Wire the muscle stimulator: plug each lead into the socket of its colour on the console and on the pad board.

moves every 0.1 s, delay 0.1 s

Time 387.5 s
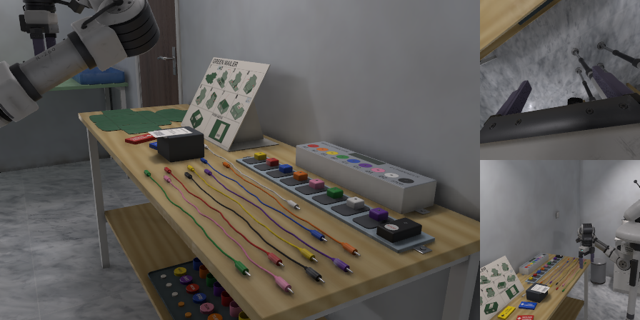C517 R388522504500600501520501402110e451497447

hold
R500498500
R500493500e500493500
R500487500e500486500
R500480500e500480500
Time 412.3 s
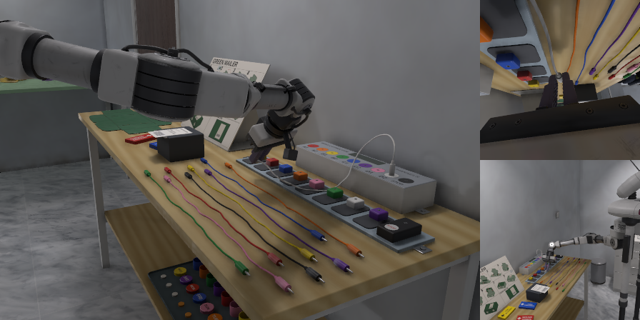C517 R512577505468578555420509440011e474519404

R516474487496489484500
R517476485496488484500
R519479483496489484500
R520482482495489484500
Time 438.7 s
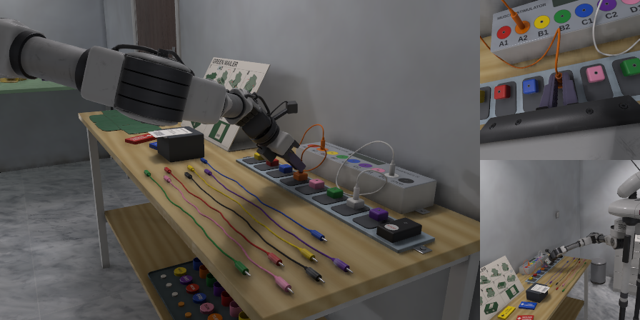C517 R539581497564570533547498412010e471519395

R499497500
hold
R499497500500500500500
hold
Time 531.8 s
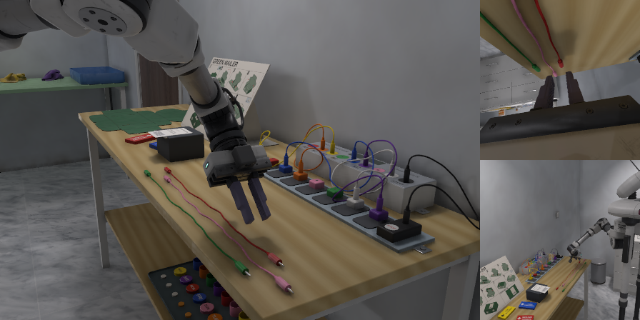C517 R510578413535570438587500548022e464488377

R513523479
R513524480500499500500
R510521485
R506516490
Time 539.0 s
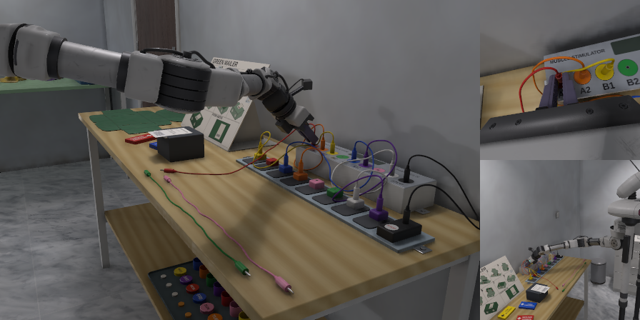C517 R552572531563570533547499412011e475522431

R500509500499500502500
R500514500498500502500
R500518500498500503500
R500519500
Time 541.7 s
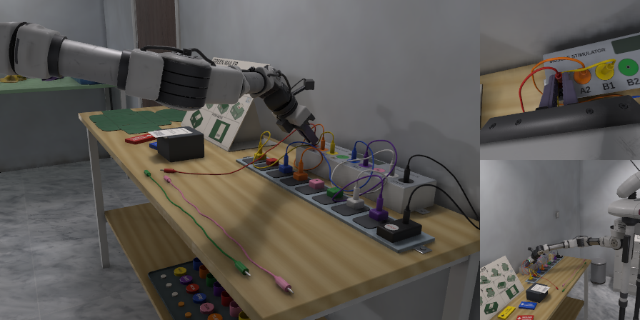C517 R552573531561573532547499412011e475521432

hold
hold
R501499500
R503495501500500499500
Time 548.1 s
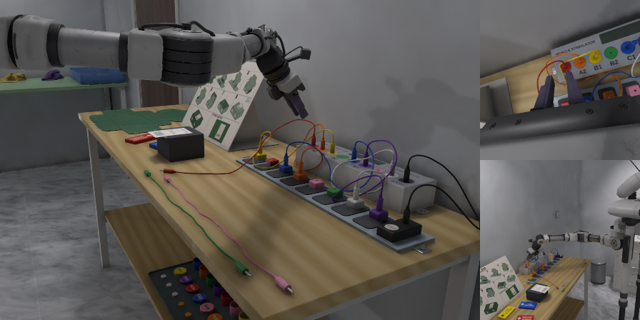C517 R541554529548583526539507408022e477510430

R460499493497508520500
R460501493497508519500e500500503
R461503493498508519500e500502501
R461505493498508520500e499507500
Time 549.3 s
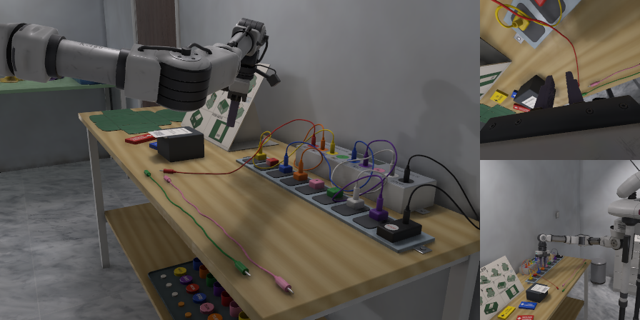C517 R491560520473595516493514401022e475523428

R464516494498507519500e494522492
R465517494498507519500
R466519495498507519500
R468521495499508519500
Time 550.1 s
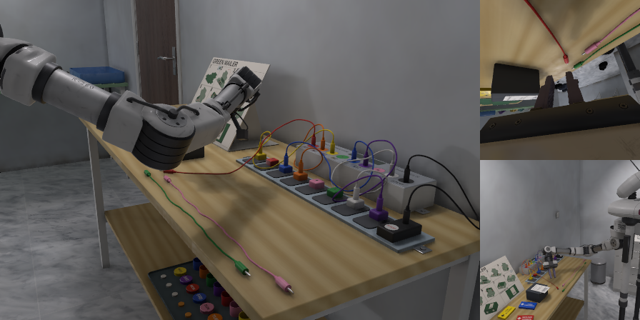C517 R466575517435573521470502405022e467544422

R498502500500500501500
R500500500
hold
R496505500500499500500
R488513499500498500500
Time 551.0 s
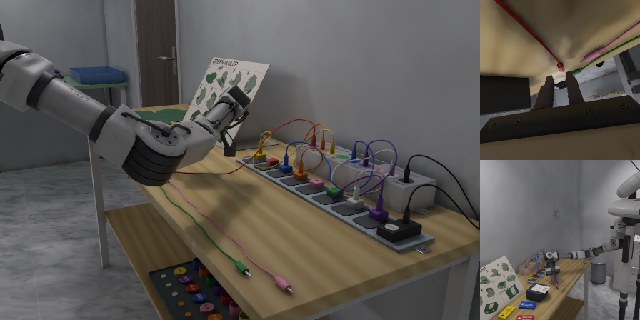C517 R456586516432571518475500403022e463551421

R493512501
R497505500
hold
hold
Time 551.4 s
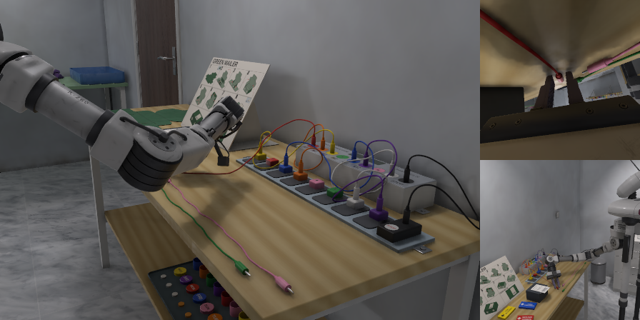C517 R454590517432571517475500403022e462552421

R499502500500500500478
hold
hold
hold
hold
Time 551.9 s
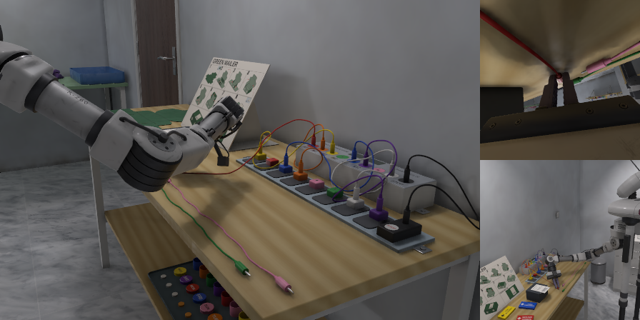C517 R453590516432571517476500403011e462552421

hold
R500493501500499499500
R501479501500499497500
R504466501501497492500
R508461501502495487500
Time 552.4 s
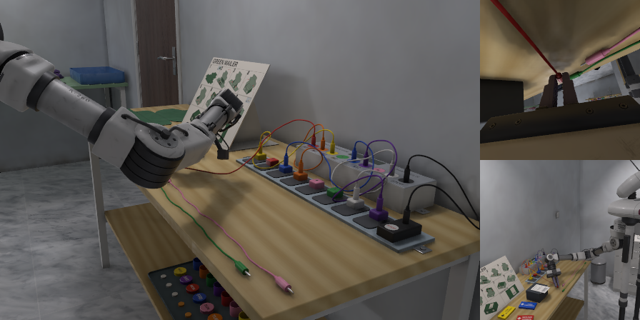C517 R454585517434573517477501403011e463551422

R513463502502494484500e518469503
R519467504502494482500e518466504
R523471504502493482500
R526474504502493482500
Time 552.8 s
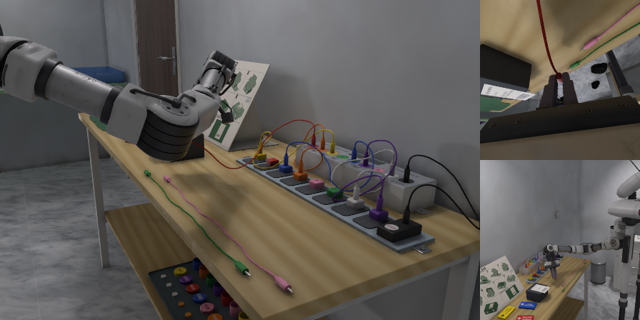C517 R460570518452587514487508401011e470539422

R529478504503494482500
R531482505503494482500
R532485505502493482500
R532487505502493482500e506476502
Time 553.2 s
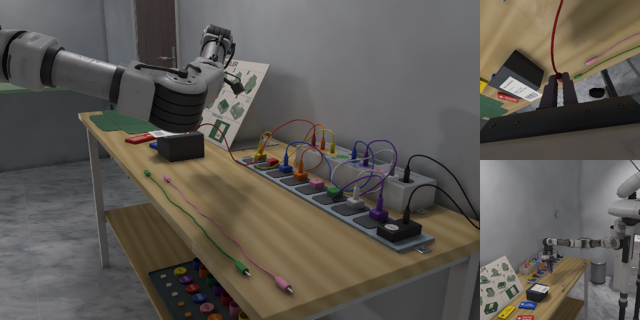C517 R472561520474596513499513401011e474528424

R533489504502494482500e505478499
R533490504503494482500e504482498
R533492504503494481500e503486497
R532494505503493481500e503485497
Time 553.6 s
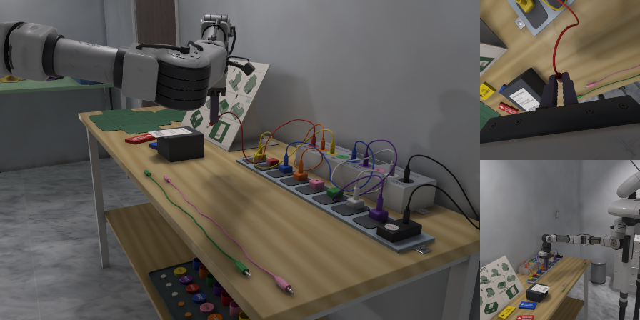C517 R488556522502599515514515402011e476517425

R532496505502493482500
R532498504502494482500
R533499504503494482500
R532501504503493482500
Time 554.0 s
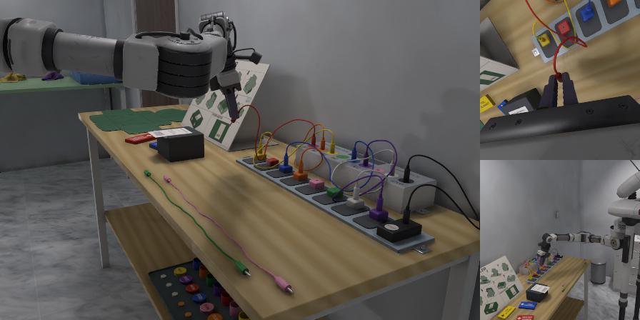C517 R501555523526595519527512404011e477514423

R531504504503493482500e500498491
R530507504503494482500e500499492
R530510504503494482500e499504490
R528514504502493481500e499507493
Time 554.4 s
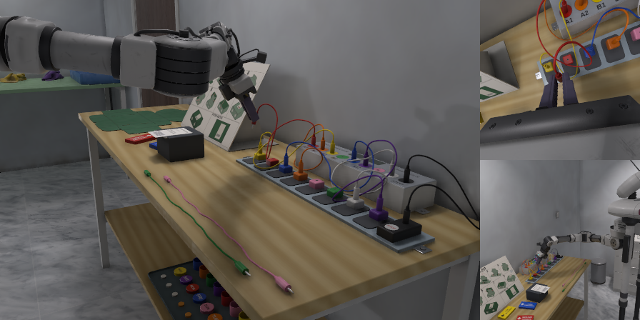C517 R513556525545586525537508407011e477513420

R525521503502494482500e498511493
R520529502503494483500
R514533502503495488500
R507533502501498494500
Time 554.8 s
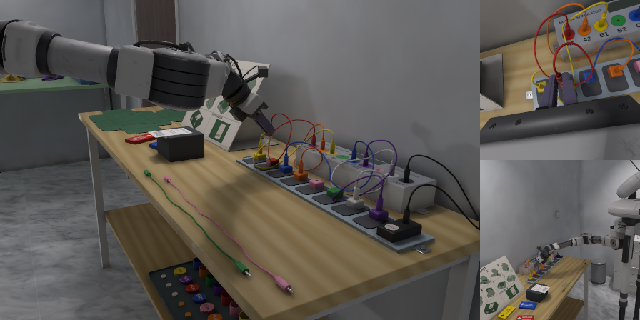C517 R523568526563570533547499412011e476521416

R502525501e497512502
R500512501500500500500
hold
hold
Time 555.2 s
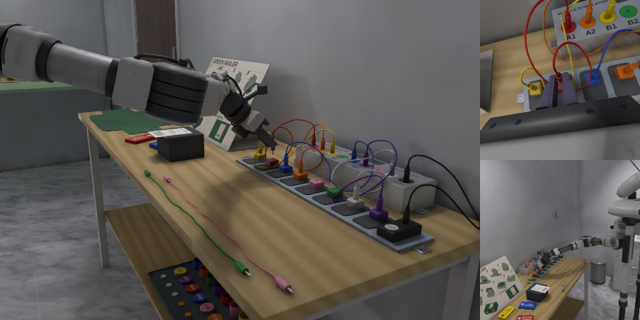C517 R524574526564569533547498412011e475524417

hold
R500504500
R500509500
R499511500
R500510500
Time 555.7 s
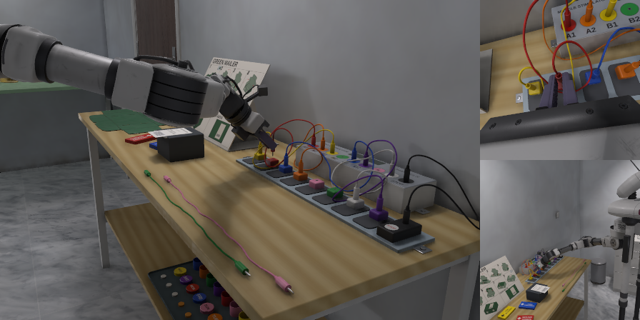C517 R524577526564570533547499412011e474526417

R500511500
R500514500500500501500
R500517500499500502500e499504503
R500518500498500503500e500501504
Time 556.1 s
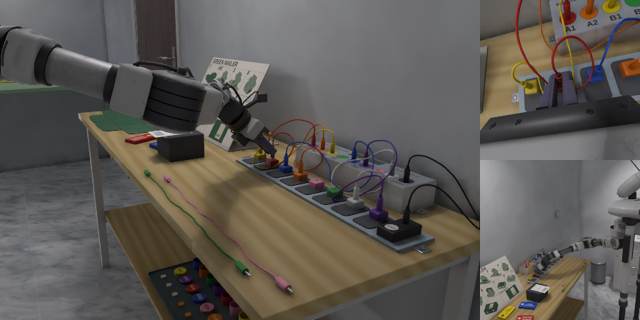C517 R524580526564570533547499412011e474528418

R500516500e500502504
R500513500
R500506500499500502500
R500499500500500501500
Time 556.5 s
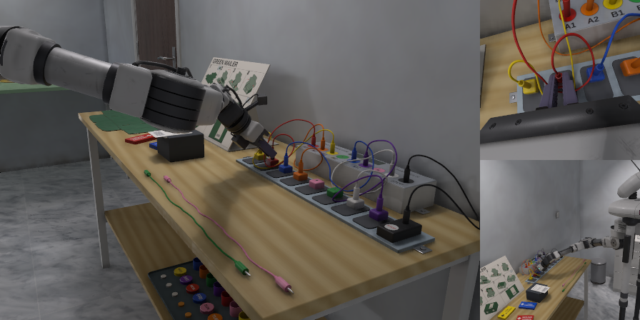C517 R524581526564570533547499412011e474527418

R500498500
hold
hold
R500498500500500499511
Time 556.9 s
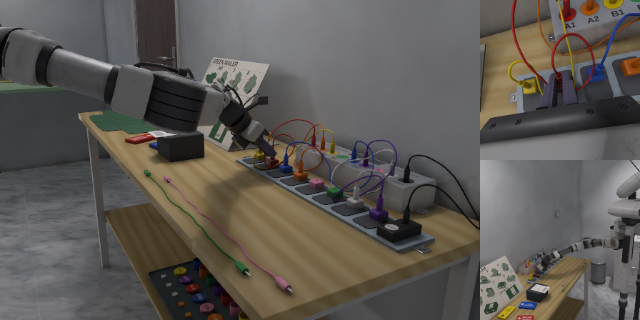C517 R524581526563570533547499412011e474527418

hold
hold
hold
hold
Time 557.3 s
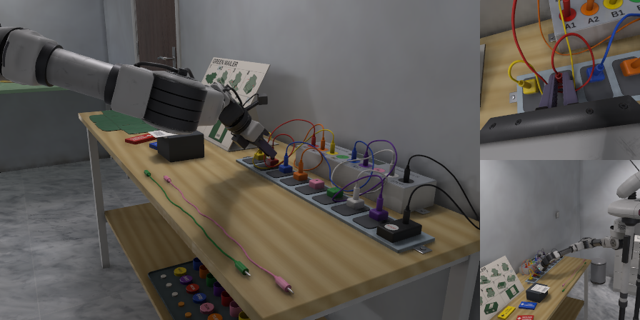C517 R524581526564570533547499412018e474527418

hold
R497493499500500501500
R492478496501501502500
R489470494502504505500e503486492
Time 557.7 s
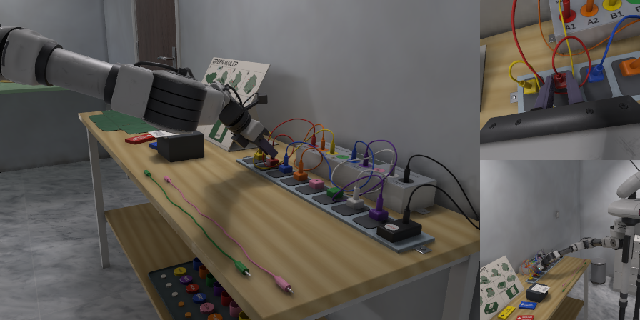C517 R524580526563570533547499412022e474527417

R488472493503508510500e503486496
R486477492504510514500
R485480492504511516500
R483483491504512516500
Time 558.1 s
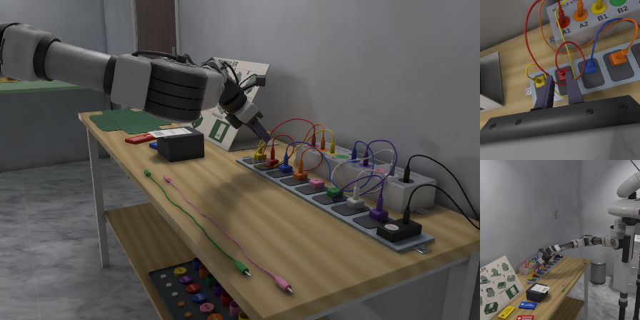C517 R518568523557576531538509408022e475522415

R482486491504512515500
R481489489505512515500
R479491489505511515500e499502494
R478493488504511516500
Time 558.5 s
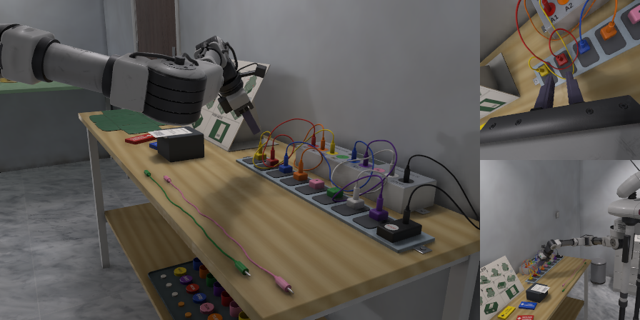C517 R511562519544585528518522404022e475523413

R479494488504511516500
R478496489505511516500
R478498488505512515500
R478499488504512515500
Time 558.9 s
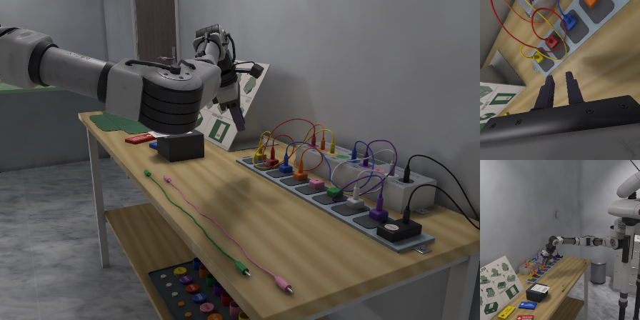C517 R500559514526592529494531405022e473528409

R478501488504511515500e494513490
R477502488504511515500e493514489
R477502488505511516500e491517488
R477503489505511516500e489519488
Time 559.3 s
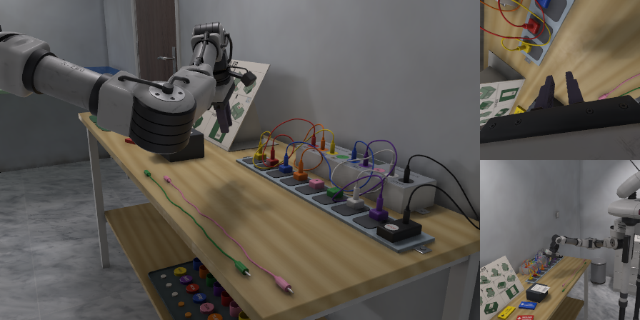C517 R491559509511594532471534410022e470534405

R478505488504512516500e488520488
R478506488504512515500e487520487
R478506489505511515500e485523487
R479507489505511515500
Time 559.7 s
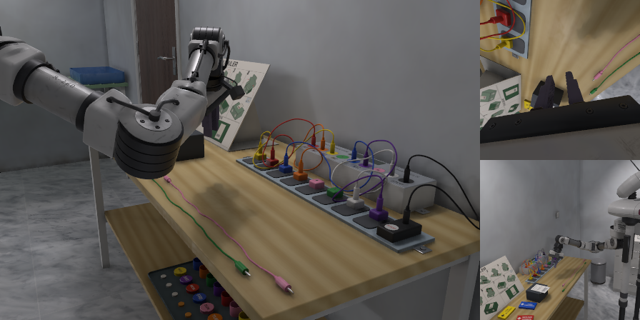C517 R481562504496592538449531420022e464543399

R479508489505511516500
R479509489505511516500
R479510489504511515500
R480512490504511515500
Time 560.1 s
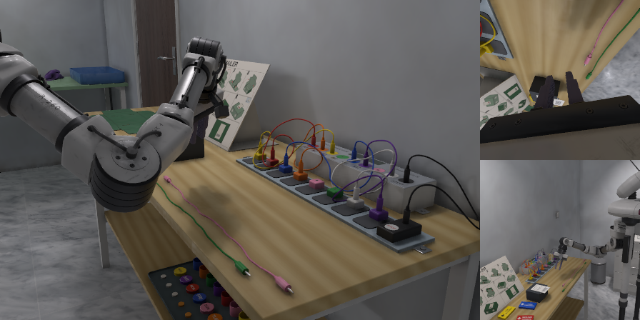C517 R473565500484588546433525430022e457551395

R481513490505511516500
R482514490505511516500
R482515491504511515500e464526490
R484518492504510514500e464524492
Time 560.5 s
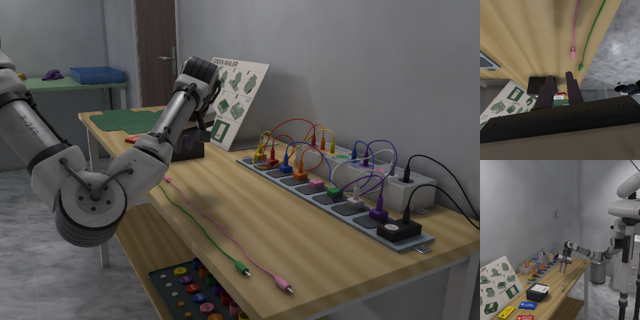C517 R464571495473578556417511445022e440566390

R485520492503509512500
R489516494502506508500
R495508498
hold
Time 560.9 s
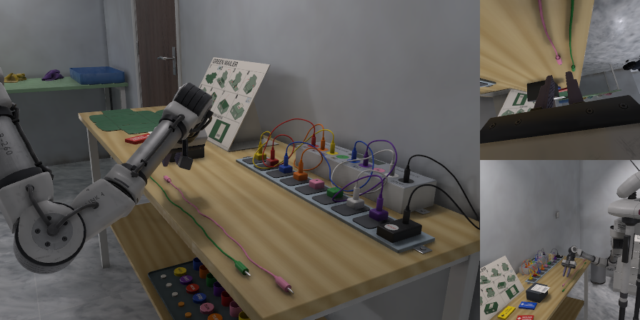C517 R459577493469571563411500455022e429573389

hold
hold
R497509506
R494518513500499500500
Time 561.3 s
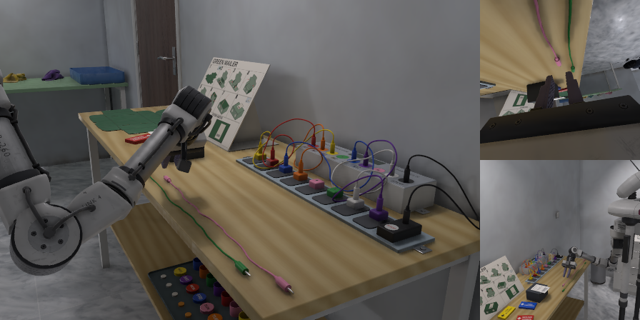C517 R459578493469571563411500455022e429574389

R492523517500498500500
R493524517500498500500
R494521513
R496515509
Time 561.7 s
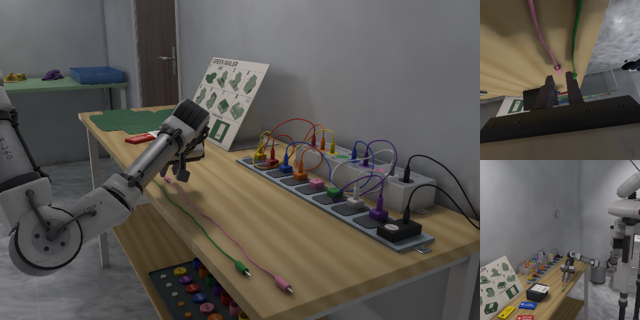C517 R456588500467571562412500453022e426577393

R498508504
hold
hold
R500501500500500500478
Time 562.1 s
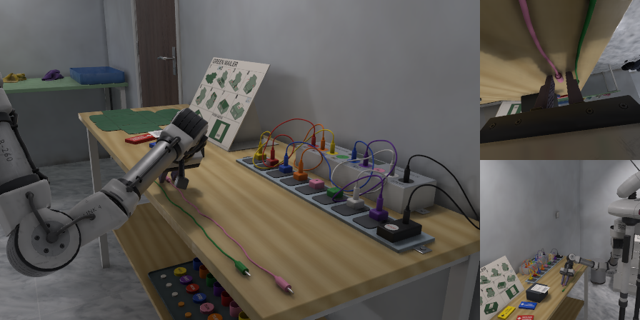C517 R455591501467571562412500453022e425577394

hold
hold
hold
hold
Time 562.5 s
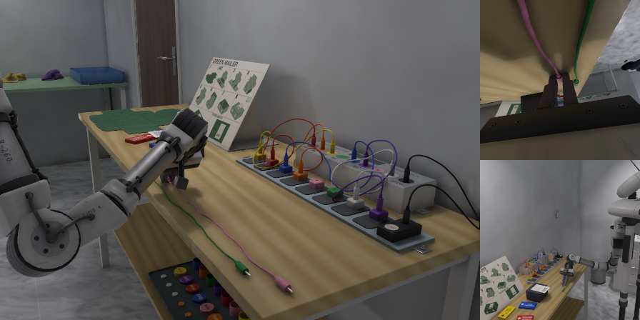C517 R455591501467571562412500453011e425578394

hold
R502493500500500499500
R503479500499499497500e516491498
R507465499498496494500e531482498
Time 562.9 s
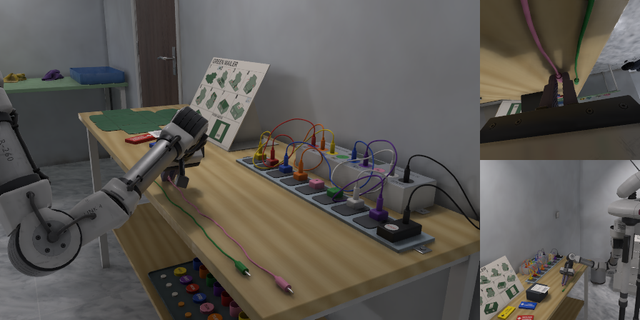C517 R455587501468572561412501452011e428576394

R513458497497492490500e543472500
R521458496496489486500e548465502
R528461496496488485500e547461503
R534466495496489485500e542460503
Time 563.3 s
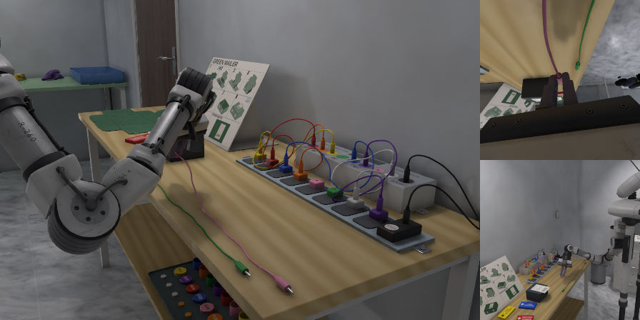C517 R464570500473581553421513440011e447562394

R538470494496489485500e536460503
R540474493495489485500
R542477493495489485500
R543480493496489485500
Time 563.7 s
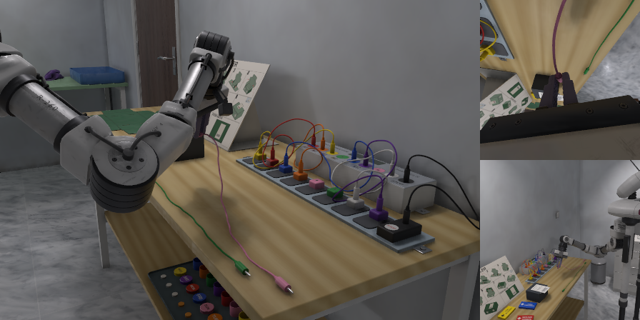C517 R478559497482588545434523429011e458550395

R543482493496489485500
R544484493496490485500e516469501
R544486493496490485500e514470501
R545488492496489484500e511473501
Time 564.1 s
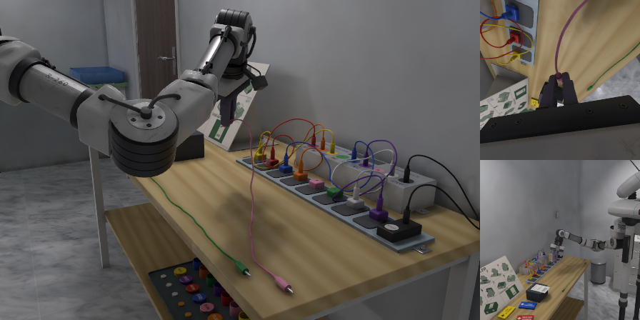C517 R498551494497593536454531417011e467534396

R545489492495489484500
R544491493495489485500
R544492493496489485500
R544493492496489484500e505482500
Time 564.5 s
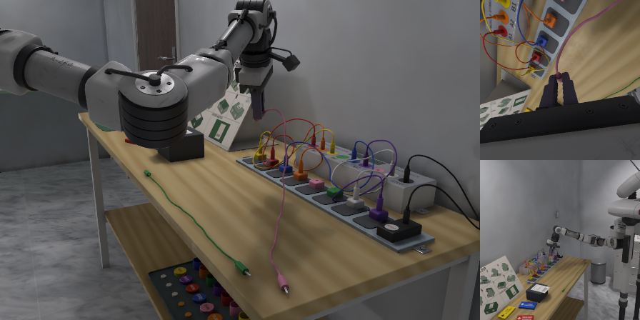C517 R515547491510595531473532409011e470526398

R544494492496489484500e504483499
R544496492496489485500e503487500
R544498493496489485500e503490502
R544499493496489484500e502492501
